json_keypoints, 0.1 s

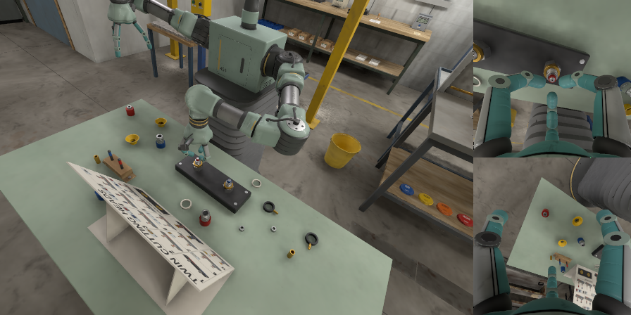R 345 -350 310, 0 0 -100, 0 100 0, 142, tips 0 -82 147, 71 41 147, -71 41 147. L 445 132 97, 0 -1 -100, 72 -70 1, 24, tips 0 20 132, 17 -10 132, -17 -10 133. Base. Camera 863 527 685, -62 -34 -71, -60 79 13
{"right": {"points": [345.1, -350.0, 430.0, 345.1, -431.3, 310.2, 345.2, -269.2, 309.8], "thumb": [0.0, -81.8, 146.7], "index": [70.7, 40.8, 146.7], "middle": [-70.7, 40.8, 146.7]}, "left": {"points": [444.4, 133.1, 217.5, 460.8, 116.9, 97.6, 429.0, 147.8, 97.3], "thumb": [0.0, 20.5, 132.2], "index": [17.5, -9.8, 132.2], "middle": [-17.3, -9.9, 132.5]}, "base": [0.0, 0.0, 0.000]}

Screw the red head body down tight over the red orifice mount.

{"right": {"points": [345.1, -349.9, 429.9, 345.2, -431.3, 310.2, 345.4, -269.2, 309.7]}, "left": {"points": [444.4, 133.3, 219.3, 462.2, 115.5, 99.4, 427.1, 149.5, 99.1], "thumb": [0.0, 22.0, 132.6], "index": [19.5, -10.6, 132.3], "middle": [-19.3, -10.8, 132.8]}}
